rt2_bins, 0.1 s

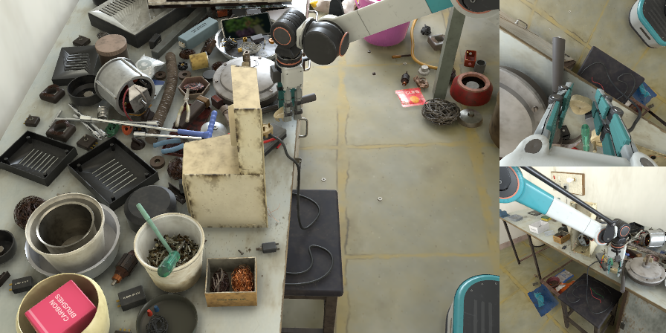R 787 -216 51, 0 0 -100, -47 88 0, 45. Camera 526 963 1114, 21 -65 -73, -96 -26 -5

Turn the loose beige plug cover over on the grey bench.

0 126 127 128 127 131 128 171
